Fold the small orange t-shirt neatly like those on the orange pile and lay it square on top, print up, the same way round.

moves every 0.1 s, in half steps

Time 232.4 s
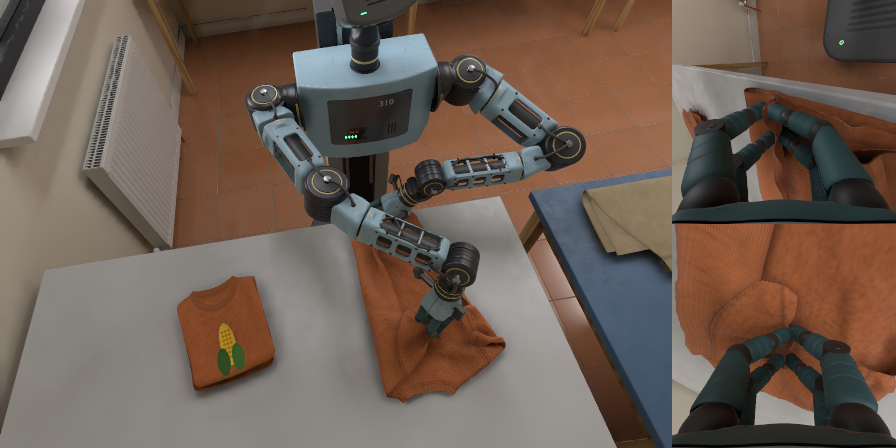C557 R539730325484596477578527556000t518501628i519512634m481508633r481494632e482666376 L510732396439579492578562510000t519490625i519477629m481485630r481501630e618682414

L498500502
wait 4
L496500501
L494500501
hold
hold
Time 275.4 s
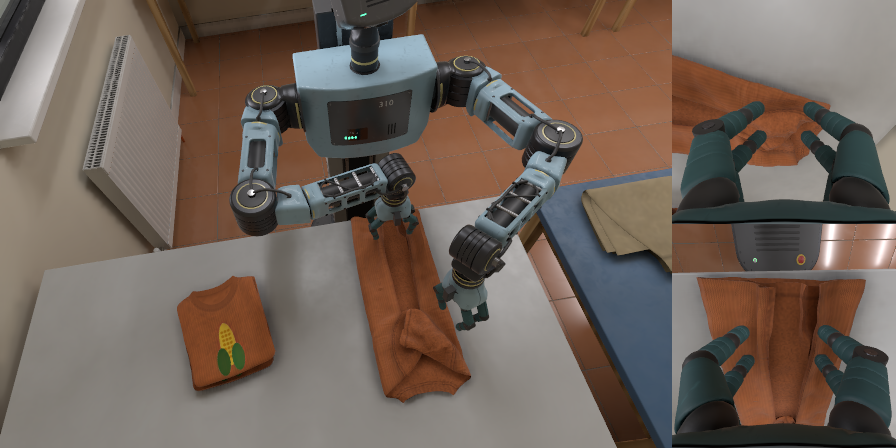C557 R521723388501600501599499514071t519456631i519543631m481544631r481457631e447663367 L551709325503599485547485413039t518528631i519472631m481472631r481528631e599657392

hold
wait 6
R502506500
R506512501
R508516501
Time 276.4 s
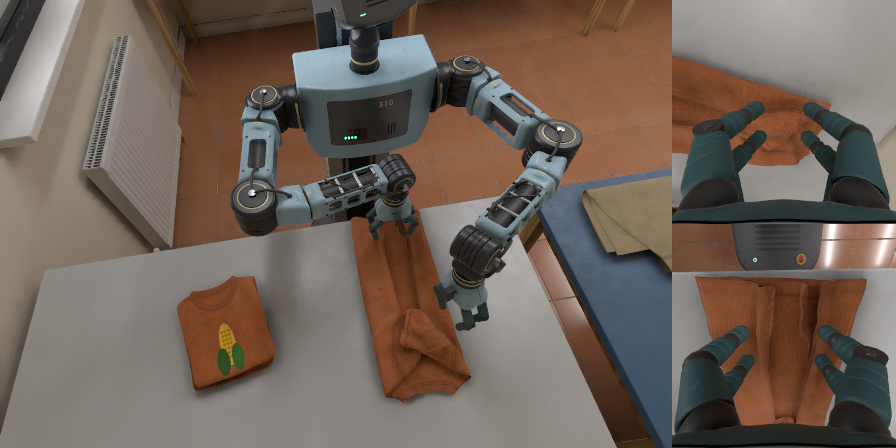C557 R521724388501600500599499514071t519456631i519543631m481544631r481457631e448663367 L551709325503599485546485413039t518528631i519472631m481472631r481528631e599657392

R508518501
R506518501
R504520501
R500522500
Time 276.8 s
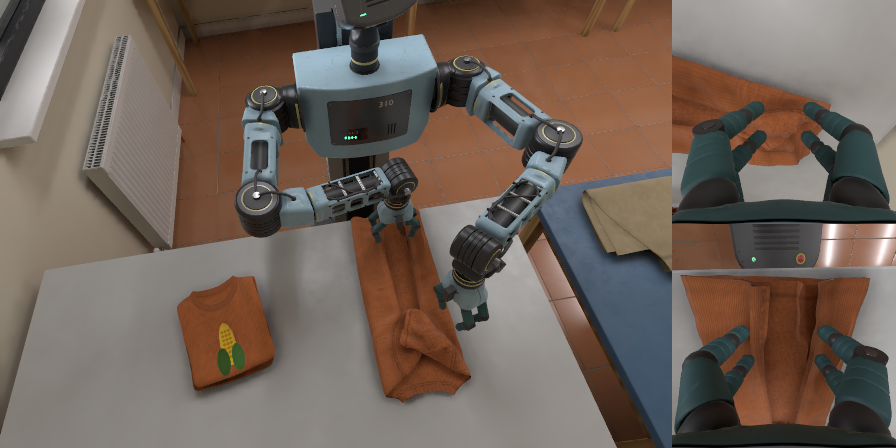C557 R523727388500600500599500514071t519456631i519543631m481544631r481457631e449665367 L551709325503599485546485413039t518528631i519472631m481472631r481528631e599657392

R498522502
R498524502
R498522502
R496520501
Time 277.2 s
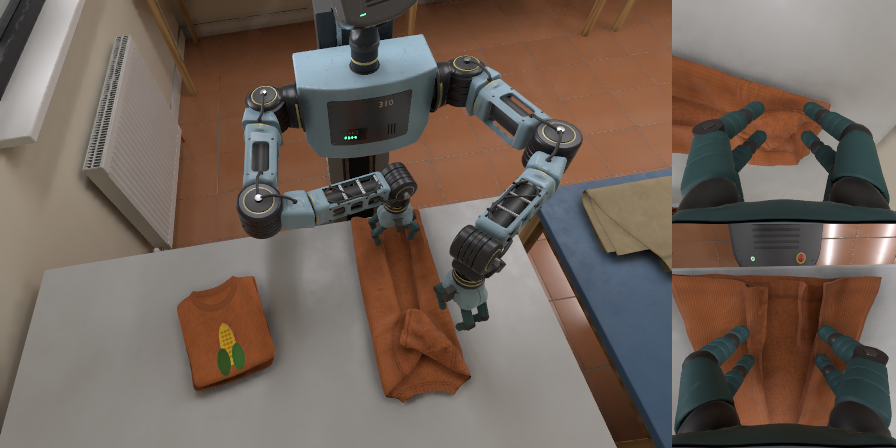C557 R522730388501600500599499514071t519456631i519543631m481544631r481457631e449667367 L551709325503599485546485413039t518528631i519472631m481472631r481528631e599657392

R496516501
hold
Ri500501500m500499500
R497502504
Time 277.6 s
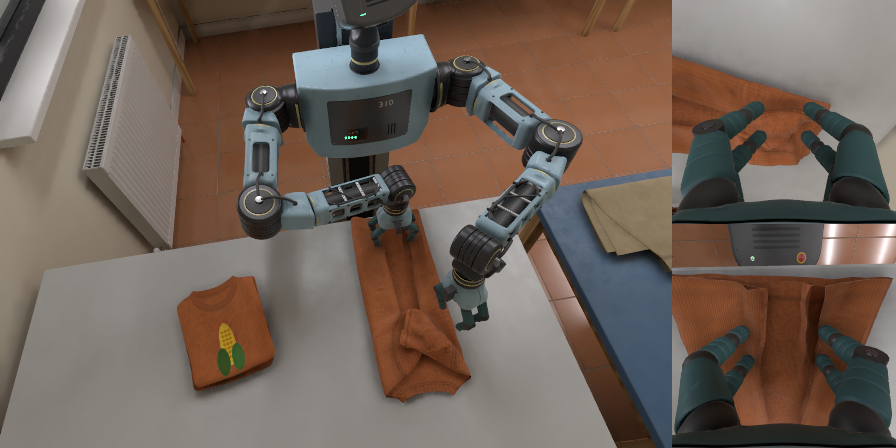C557 R522732388501600500599499514072t519456631i519544631m481545631r481457631e449667367 L551709325503599485546485413039t518528631i519472631m481472631r481528631e599657392

R497502508500500502500r500499500
R496502514
R497502520r500498499
R497500524t500499499
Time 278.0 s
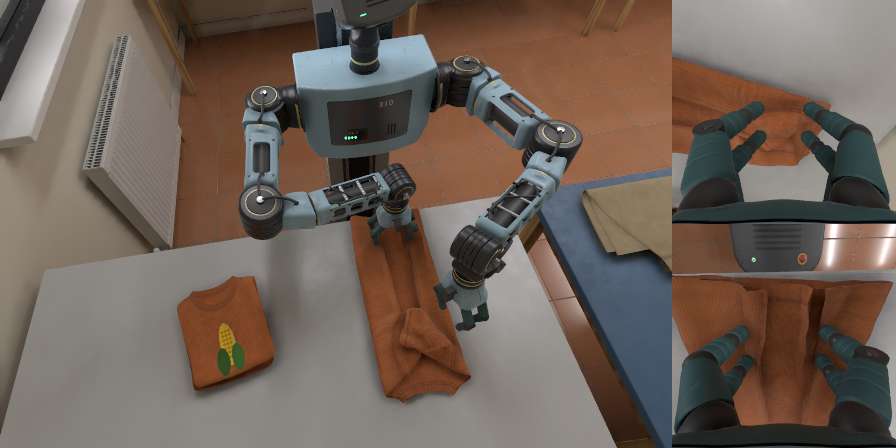C557 R522732390500600500599500514072t519456631i519544631m481544631r481456631e450667367 L551709325503599485546485413039t518528631i519472631m481472631r481528631e599657392

R496500528
R494500529m500499500
R494502531
R496502532t499501500i500500499
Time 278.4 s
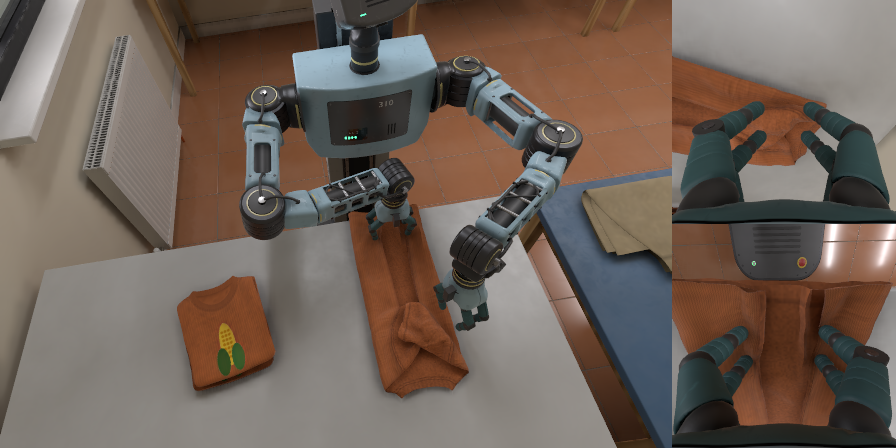C557 R521732394500600500599500514073t519455630i519544631m481544631r481455631e450668367 L551709325503599485546485413039t518528631i519472631m481472631r481528631e599657392

R496500530
R496500528m500499500r500501501
R495500523t500501501
R495500520
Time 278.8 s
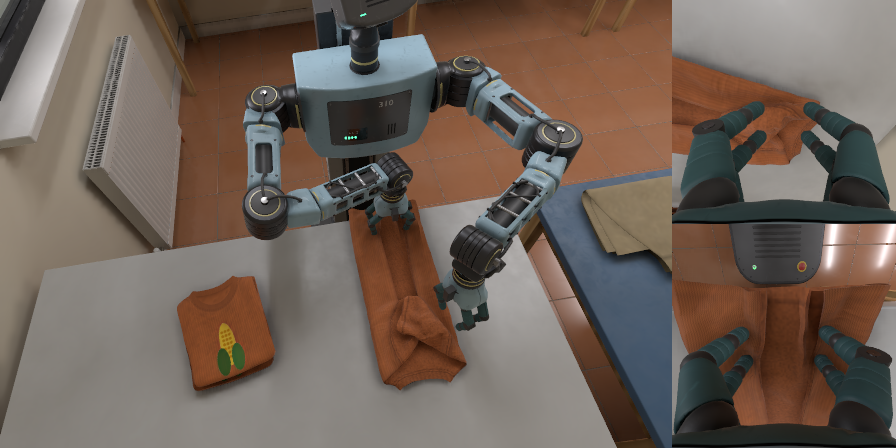C557 R521732398500600500599500514072t518456631i519544630m481544631r481456631e451668368 L551709325503599485546485413039t518528631i519472631m481472631r481528631e599657392

R496500514i500500501
R499502510t501500500
Rt501500500
hold
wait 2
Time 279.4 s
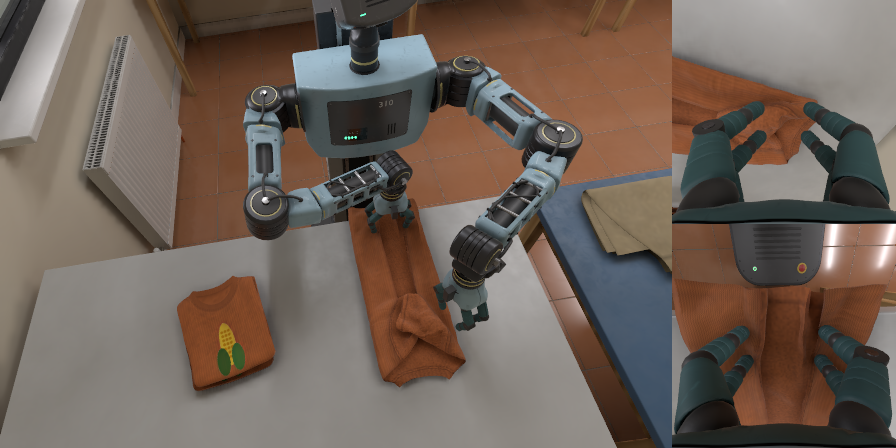C557 R521732399500600500599500514072t519456631i519544631m481544631r481456631e452668368 L551709325503599485546485413039t518528631i519472631m481472631r481528631e599657392

hold
R499502504r500501499
R499502506
R499502510
R496502514
R496502516m500501500
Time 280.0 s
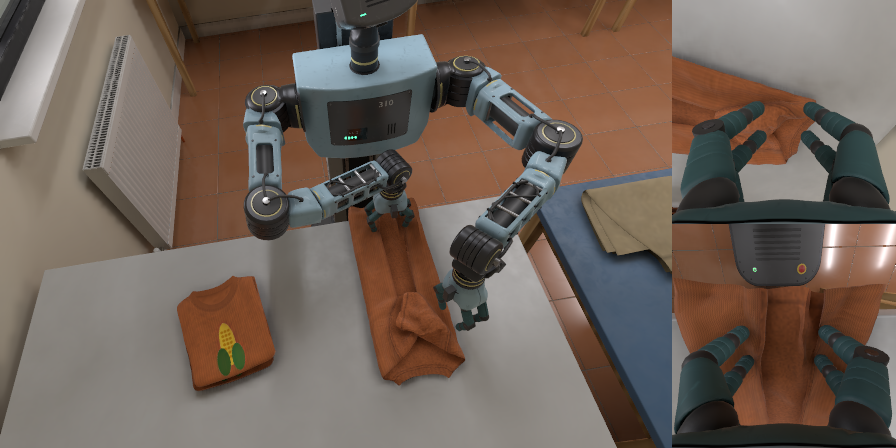C557 R520732400500600500599500514072t519456631i519544631m481544631r481457630e452669368 L551709325503599485546485413039t518528631i519472631m481472631r481528631e599657392

R496502514
R499502510t500499500i500499500r500499501
R499500508
R499492504
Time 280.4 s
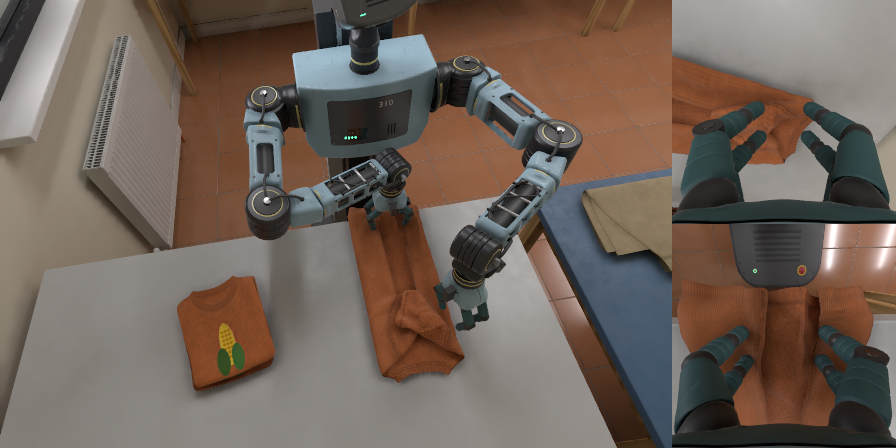C557 R520732402500600500599500514072t519456631i519544631m481544631r481456631e453669368 L551709325503599485546485413039t518528631i519472631m481472631r481528631e599657392

R500484502e498486498
R500474500
R500466500
R500466500t500501500i500501500
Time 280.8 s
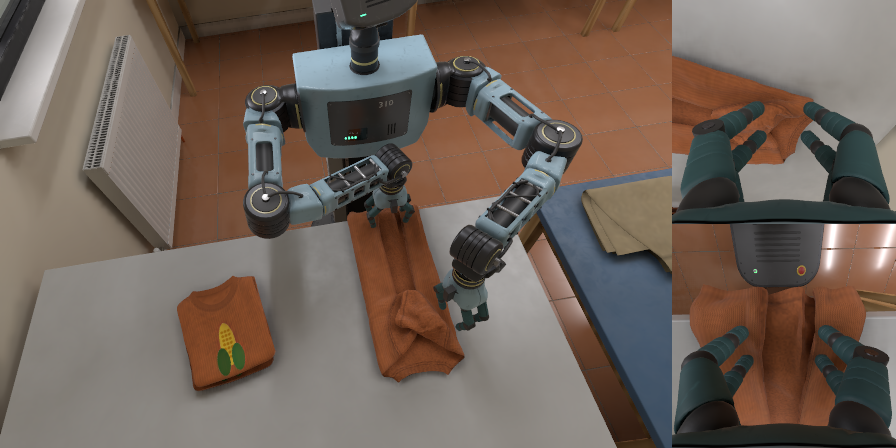C557 R520728401500600500599500514072t519455631i519544631m481544631r481456631e453666367 L551709325503599485546485413039t518528631i519472631m481472631r481528631e599658392

R498470500
hold
hold
hold
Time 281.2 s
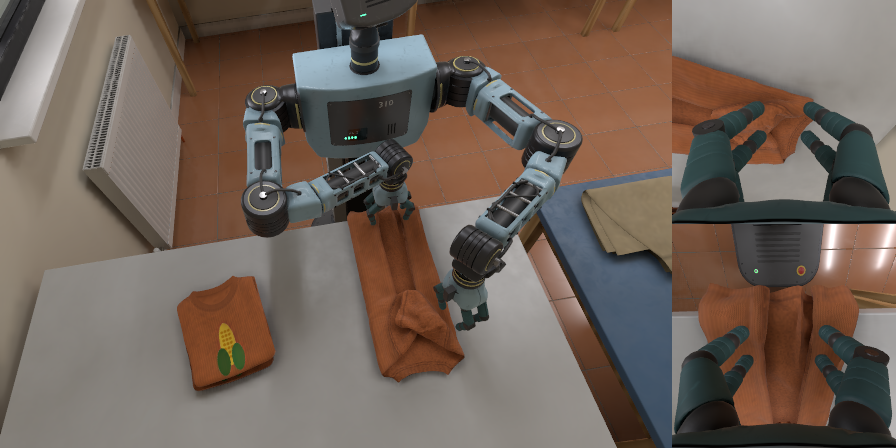C557 R520725401500600500599500514072t519456631i519544631m481544631r481456631e452665367 L551709325503599485546485413039t518528631i519472631m481472631r481528631e599658392

hold
hold
R499486494500494500500t500508500i500492500m500491500r500508500 L498500502500502500500t500501500i500499500m500499500r500501500
R500476486500490500500t500512500i500488500m500488500r500511500 L496500501
R499468476500486500500t500512500i500488500m500488500r500511500 L494502499502504500500
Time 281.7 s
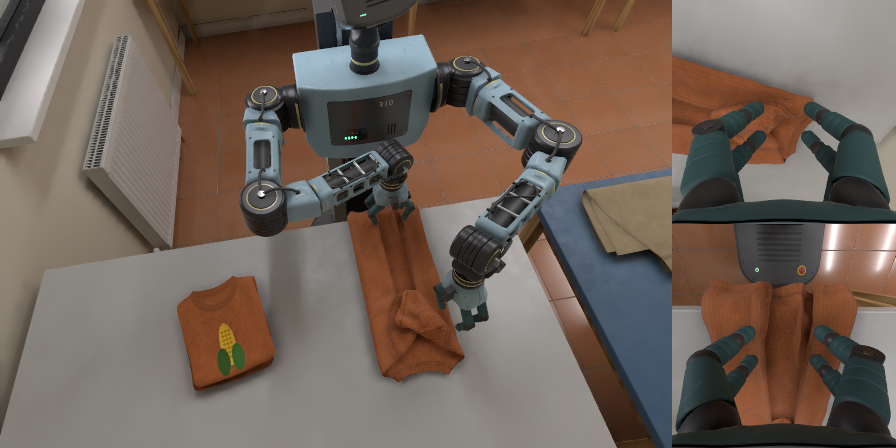C557 R520723400500600500599500517056t519465631i519537631m481537631r481463631e452664367 L551709325503599485546486412041t518529631i519471631m481471631r481529631e599658392

R498466469500484500500t500501500i500498500m500498500r500502500 L494504499502506500500
R495470465500484500500t500508498i500488498m500487498r500513498 L494504497502508500500
R493472461498482500500t500503500i500495500m500495500r500505500 L494506497502508500500
R492478454498474500500t500501500i500498500m500499500r500502500 L492506497504508499500
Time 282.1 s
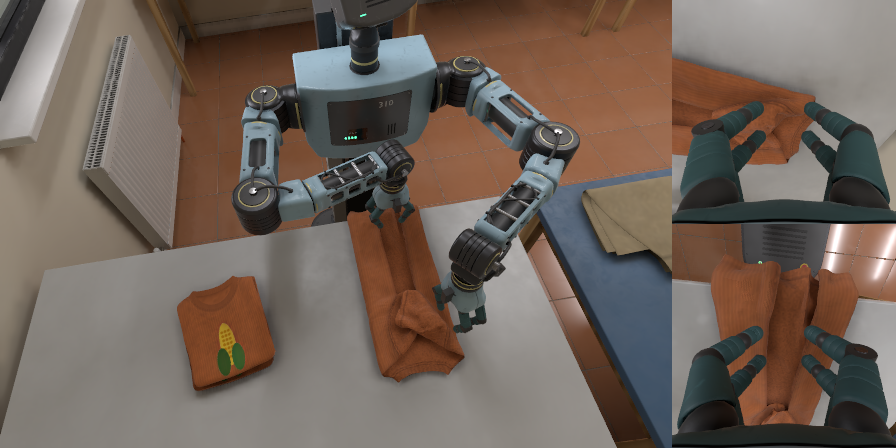C557 R520718394500600500596500526041t519471631i519528631m481528631r481471631e449662367 L550710325502599487542487410041t518529631i519471631m481471631r481529631e598658392

R489482446500466500500t500511498i500485496m500485496r500515496 L492506497504508499500
R487486436500458500500t500501500i500501500m500501500r500501500 L492506497504508499500
R482486427500456500500i500502500r500499500 L493506495504508501500
R477488420498454500500m500507502 L493506495504508501500
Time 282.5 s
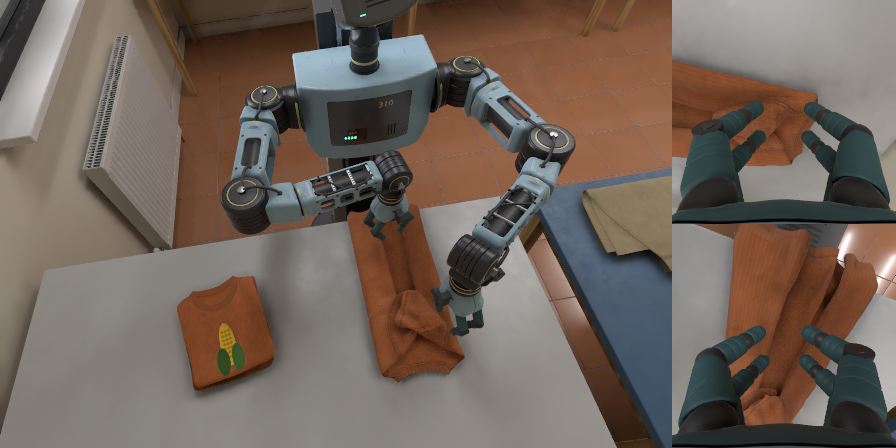C557 R518716383500600501588500547038t519473631i519527630m481527630r481474631e444661367 L549711324502599489538489408041t518529631i519471631m481471631r481529631e595659390

R474488414498454500500r500496501 L492506497502510500500
R473490407498454500500t500499500 L492506497502510500500
R473490403500454500500e465490505 L492506497502508500500
R473492403500454500500 L492506497504508501500e485498494
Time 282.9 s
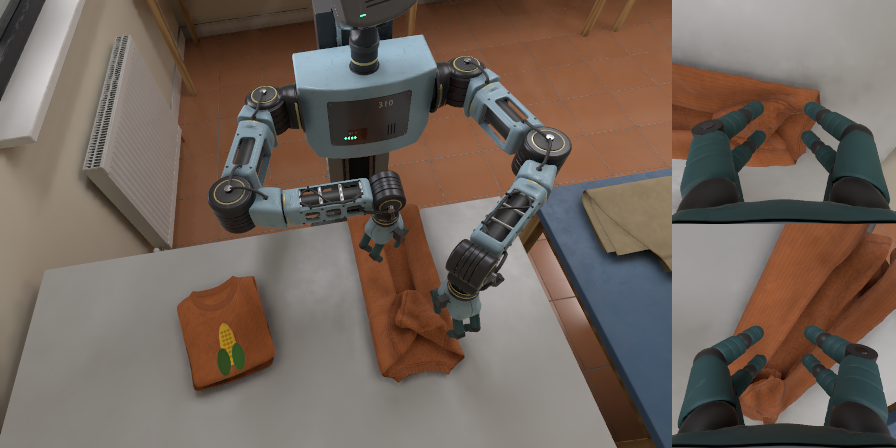C557 R514715368500600501573500568041t519471631i519529631m481529631r481471631e438660368 L548712323501600491533491406041t518529631i519471631m481471631r481529631e594659390

R475492404498454500500 L492506497504508499500
R478494410498454500500 L492506497504510499500
R482498415498454500500 L492508497504508499500
R485498417498458500500 L493508495502508500500
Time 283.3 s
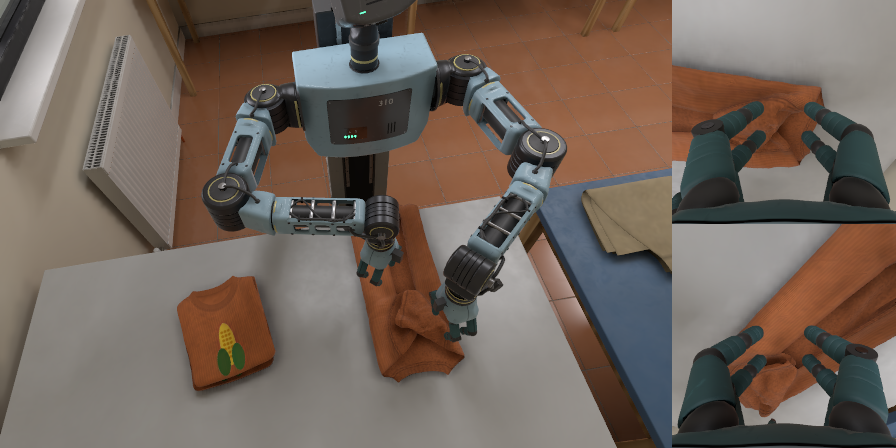C557 R511714355500600501557499582041t519471631i519529631m481529631r481471631e435659368 L547713322501600493529493405041t518529631i519471631m481471631r481529631e591659388

R489500418498462500500 L493508495502508500500
R491502418498464500500 L495506495502508500500
R492504416498466500500 L494506497504510501500
R492506414498466500500 L492506497504510501500
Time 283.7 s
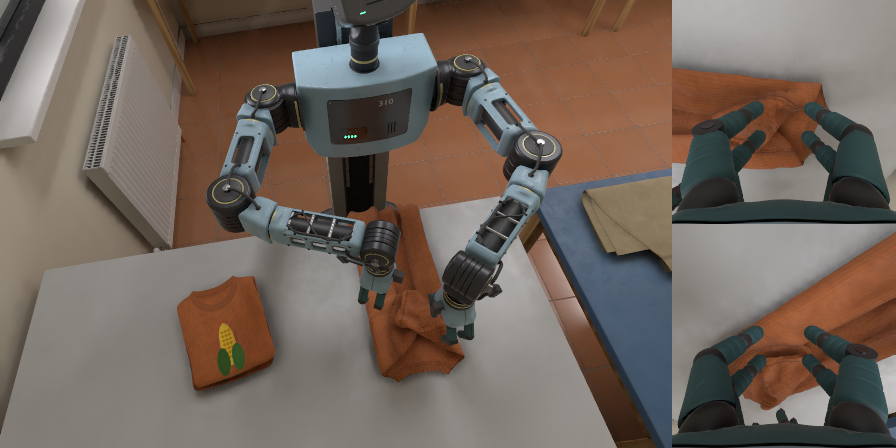C557 R509714340500600501536499593041t519471631i519529631m481529631r481471631e437659368 L546715321501600495524495403041t518529631i519471631m481471631r481529631e589660388

R494508414498466500500 L492506497504508499500
R496510417498466500500 L492506497504508499500
R497510421498466500500 L492506497504508499500
R496510427498466500500 L494506497502508500500
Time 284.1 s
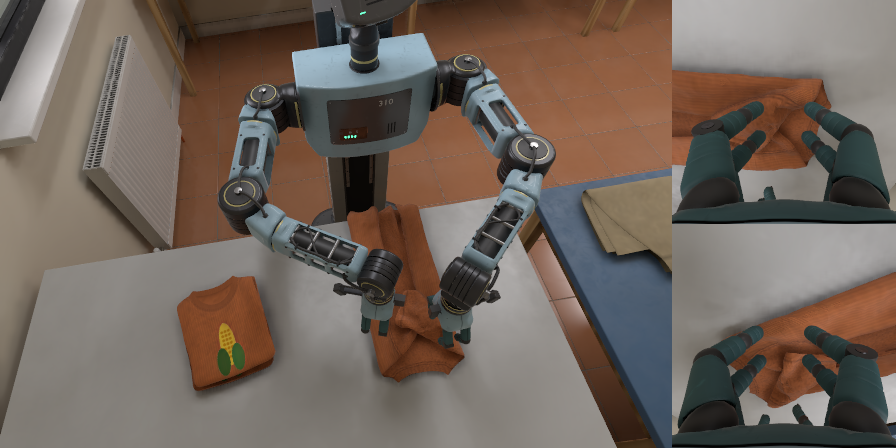C557 R508716326500600501518499598041t519471631i519529631m481529631r481471631e443661367 L545716320501600498519497402041t518529631i519471631m481471631r481529631e585660387

R497510433498466500500 L494506497502508500500
R498508441498466500500 L494506497502508500500
R499508449498466500500 L494504499502508500500
R499506462496466499500 L496504499502506500500
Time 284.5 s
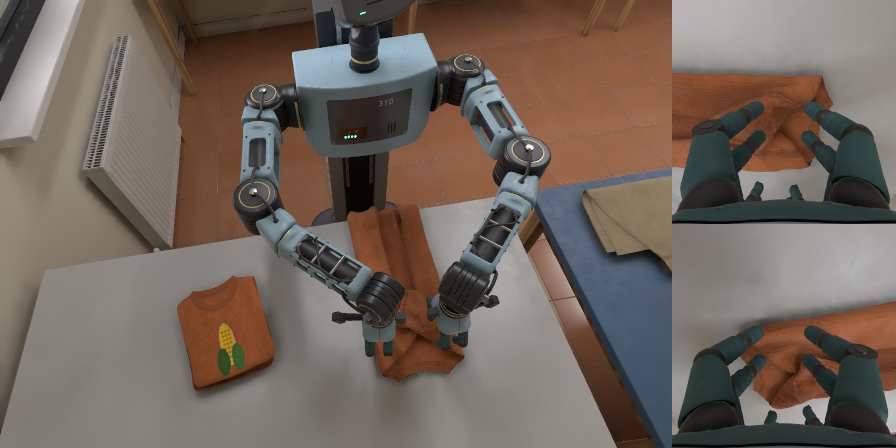C557 R507718316500600501499499600041t519471631i519529631m481529631r481471631e450662367 L544717319501600499515499401041t518529631i519471631m481471631r481529631e583661386

R500504474496468499500 L496502501502504500500
R500502488498476500500
L498500502
hold
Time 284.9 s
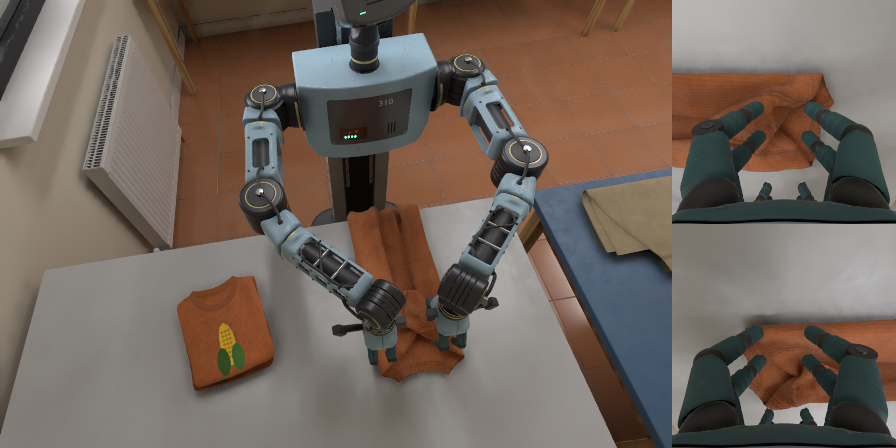C557 R507718313500600501486499599041t519471631i519529631m481529631r481471631e453662367 L543718319500600500514500401041t518529631i519471631m481471631r481529631e582661386

R500498502
hold
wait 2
B507503500
B519507500
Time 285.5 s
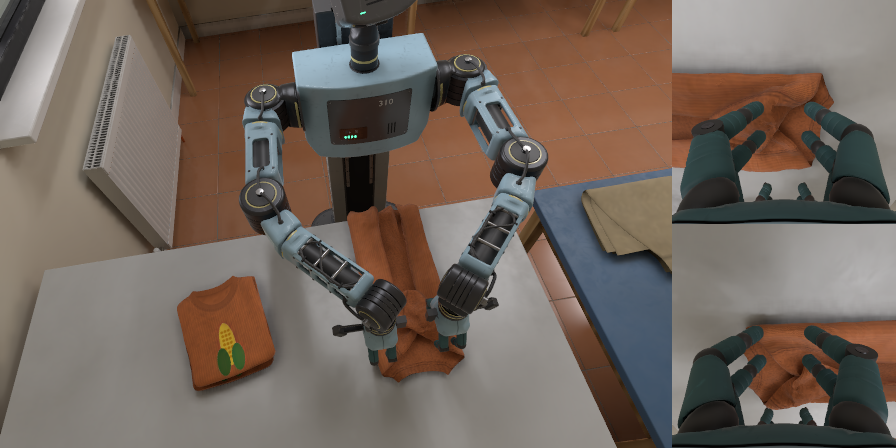C557 R508718313500600500486500599041t519471631i519529631m481529631r481471631e454662366 L543717319501600499514499401041t518529631i519471631m481471631r481529631e582661385

B530510500
B535512500
B533511500
B524508500
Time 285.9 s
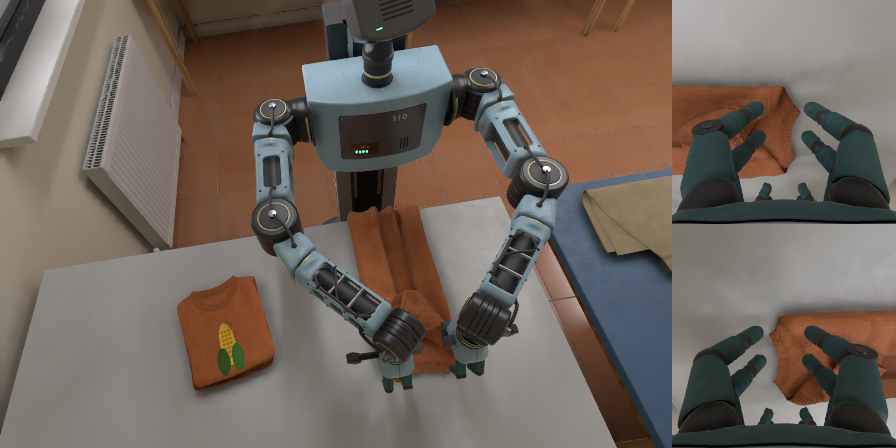C557 R515719298500600501486499599041t519471631i519529631m481529631r481471631e460662354 L551719304500600500514500401041t518529631i519471631m481471631r481529631e589661372

B511504500
hold
hold
hold
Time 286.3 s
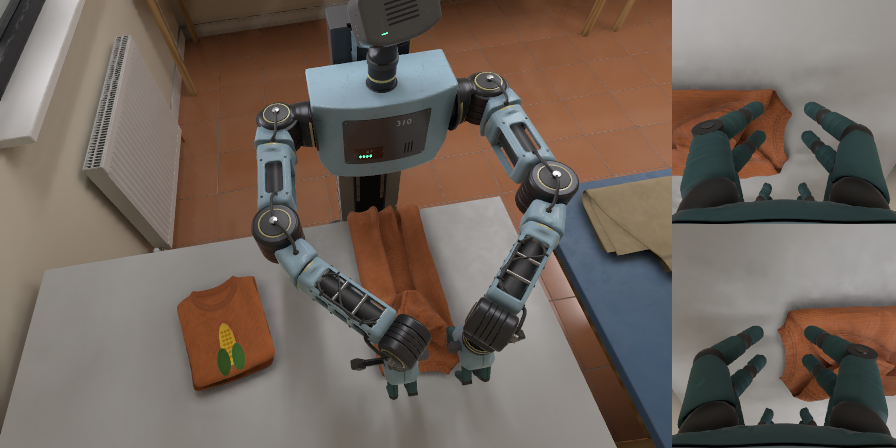C557 R516717297500600500486500599041t519471631i519529631m481529631r481471631e461662351 L551717303501600499514499401041t518529631i519471631m481471631r481529631e591661369

hold
hold
hold
hold
